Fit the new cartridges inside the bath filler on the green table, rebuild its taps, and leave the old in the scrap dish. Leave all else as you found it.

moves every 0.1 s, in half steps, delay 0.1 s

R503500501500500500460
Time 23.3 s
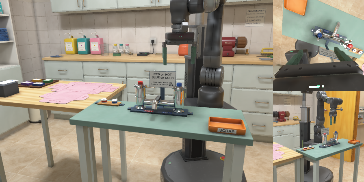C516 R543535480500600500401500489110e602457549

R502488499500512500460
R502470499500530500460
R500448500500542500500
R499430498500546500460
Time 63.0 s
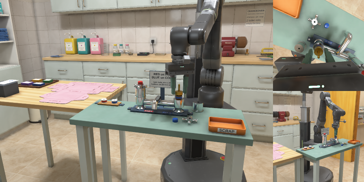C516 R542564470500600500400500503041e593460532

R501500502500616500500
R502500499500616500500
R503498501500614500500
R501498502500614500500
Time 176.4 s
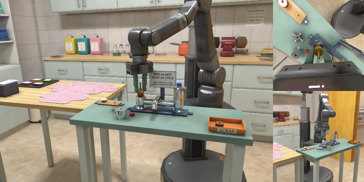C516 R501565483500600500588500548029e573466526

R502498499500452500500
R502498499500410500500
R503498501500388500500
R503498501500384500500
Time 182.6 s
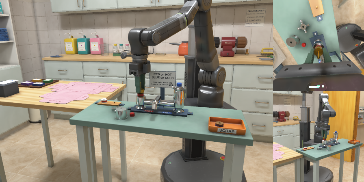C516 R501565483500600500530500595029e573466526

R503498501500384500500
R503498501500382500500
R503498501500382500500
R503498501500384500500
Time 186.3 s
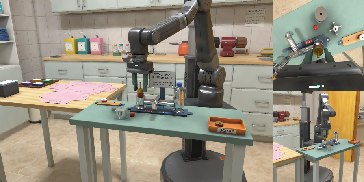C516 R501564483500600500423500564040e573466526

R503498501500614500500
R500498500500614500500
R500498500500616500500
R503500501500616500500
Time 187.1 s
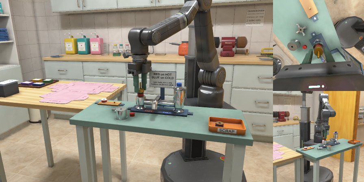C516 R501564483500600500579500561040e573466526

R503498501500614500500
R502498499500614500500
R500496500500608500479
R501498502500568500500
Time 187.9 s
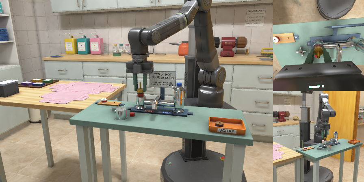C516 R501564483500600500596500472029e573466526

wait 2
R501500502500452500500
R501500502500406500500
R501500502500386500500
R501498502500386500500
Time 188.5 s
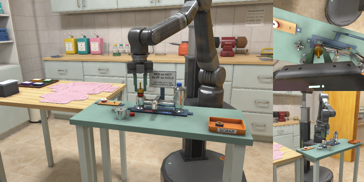C516 R501564483500600500599500515029e573466526

R501498502498384501500
R503498501498384501500
R503498501500386500500
R503498501500386500500
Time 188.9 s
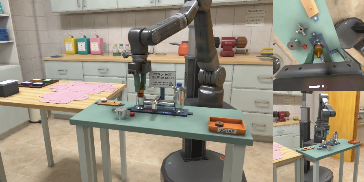C516 R501564483500600500545500589029e573466526

R503498501498384501500
R501498502500384500500
R501498502500384500500
R501498502498386501500
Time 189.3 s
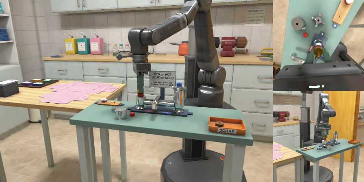C516 R501564483500600500473500596029e573466526

R501498502500386500500
R503498501500384500500
R501496502500384500500
R501496502500384500500
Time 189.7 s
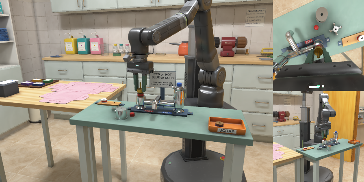C516 R501564483500600500406500534029e573466526

R501496502500386500500
R501496502500386500500
R501496502500384500500
R501496502500384500500
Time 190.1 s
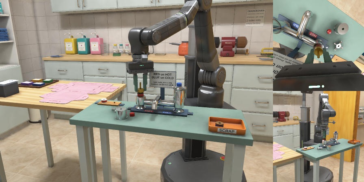C516 R501564483500600500412500452029e573466527

R501496502500386500500
R501496502500386500500
R501496502500384500500
R501496502500384500500
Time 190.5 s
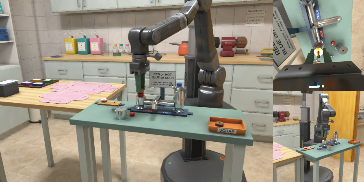C516 R501564483500600500477500403029e573466527

R501494502500384500500
R501496502500392500500
R501494502500432500500
R501492502
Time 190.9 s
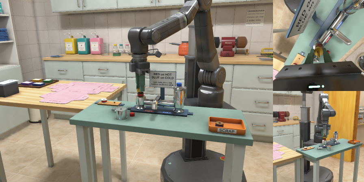C516 R501563483500600500547500412029e573466527

R501494502500496500500
R501496502
hold
hold
R503482501501544502500
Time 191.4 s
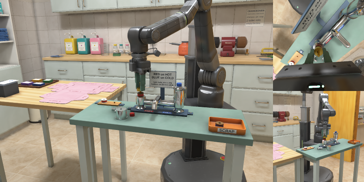C516 R501563483501600500548500412029e573466527

R503464501501588502500
R503448501500606500500
R501444497500608500500
R500458487500608500500
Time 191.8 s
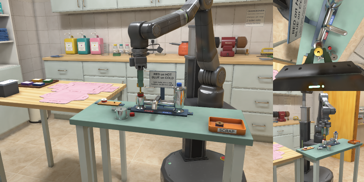C516 R501555483500600500490500401029e576465529

R501482472500608500500
R498516454500608500500
R498542439500606500500
R497560431500606500500
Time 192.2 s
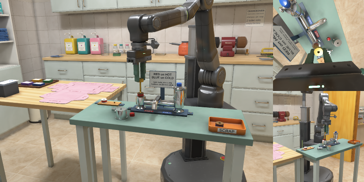C516 R501553477500600500428500430029e574466526

R497566433500608500500
R498570435500608500500
R498572441498608501500
R499570449498608501500
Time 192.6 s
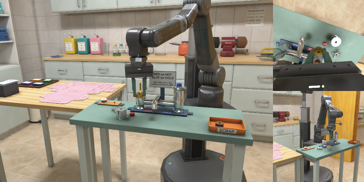C516 R500567463500600500400500501029e568473514

R499562460498608501500
R501552474500608500500
R502544487500600500500
R501532496500564500500
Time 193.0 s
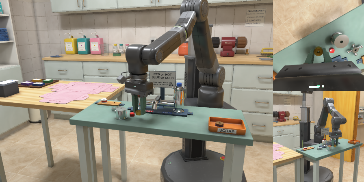C516 R499581454500600500431500572029e564479505

R500520500498524501517
R501508504
hold
hold
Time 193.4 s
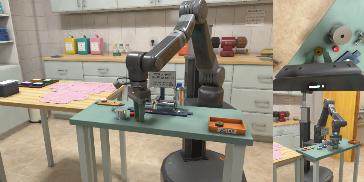C516 R499586453500600500454500589035e562481504

hold
hold
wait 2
R503478501
R501454504500500500497
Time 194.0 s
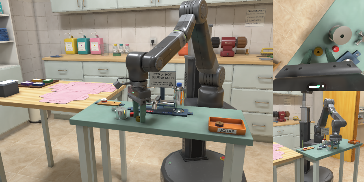C516 R499585453500600500454500589046e563481504

R503428516
R503410533
R505402549
R506404564
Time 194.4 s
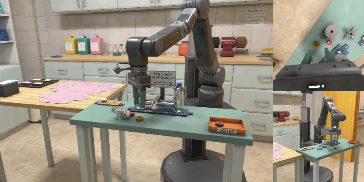C516 R500567459500600499454500589043e568474512

R505410575
R505420581
R507448578
R506484572
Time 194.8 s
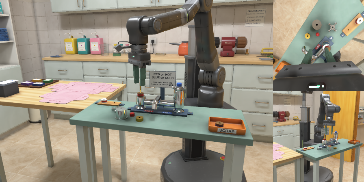C516 R501551475500600499454501589043e574466525

R504530552
R502564531
R503574514
R504564505
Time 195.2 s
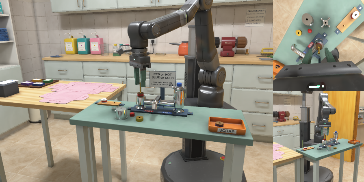C516 R501562483500600500454500589043e573466527

R503544501
R503528501500500500473
R503514501
R503506501
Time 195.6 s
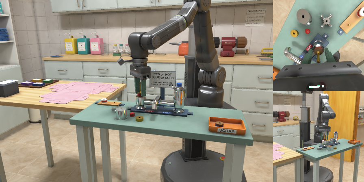C516 R501569483500600500454500589037e571467525

R500500500
hold
hold
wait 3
R503480501
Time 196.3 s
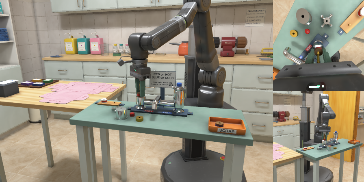C516 R501569483500600500454500589027e571467525

R503458501
R503430501
R502412499
R506406498
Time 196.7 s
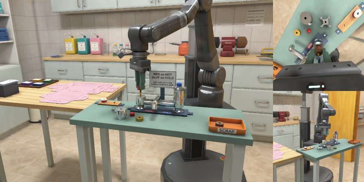C516 R501556483500600500454500589027e575465529

R514416493
R540442475500508500500
R566470458500518500500
R583494447500522500500
